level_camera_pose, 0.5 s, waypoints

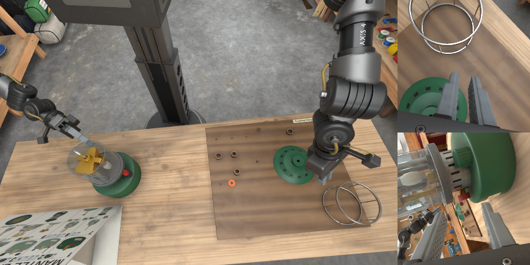R -445 613 282, 81 31 -50, -26 95 17, 46. L 331 585 132, 27 89 -35, -79 0 -61, 14. Base. Camera 735, -6 89 45, 100 6 0
R389653320581531450474595517046 L583646283527589465421500439014 B500500500

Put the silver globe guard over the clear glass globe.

L599653280530587460420500440014
